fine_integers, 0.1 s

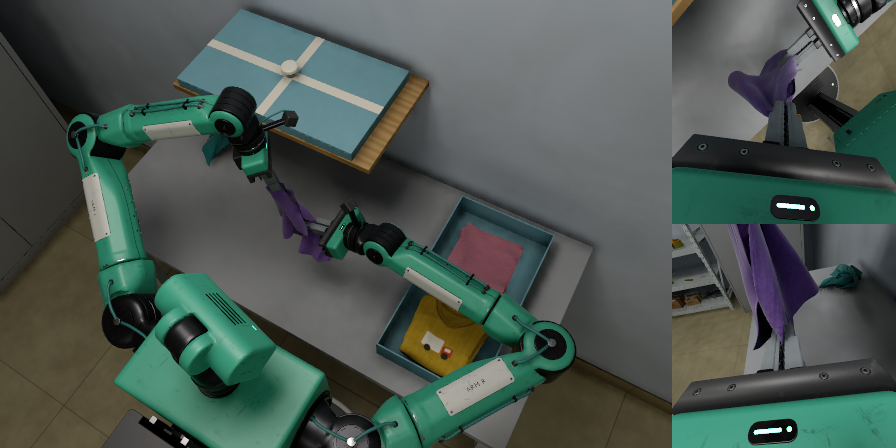R 460 93 278, -1 94 -34, 100 1 0, 3. L 444 151 420, 0 -25 -97, -79 -59 16, 2. Base. Camera -51 -392 1452, 40 32 -86, 51 -86 -8
46028,9272,27762,-14523,-14622,-10223,314,44393,15056,41988,26108,-12775,1572,245,0,0,0

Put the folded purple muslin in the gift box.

45971,8999,27279,-14523,-14630,-10224,0,44390,15081,41992,26108,-12780,1596,573,-2,2,1
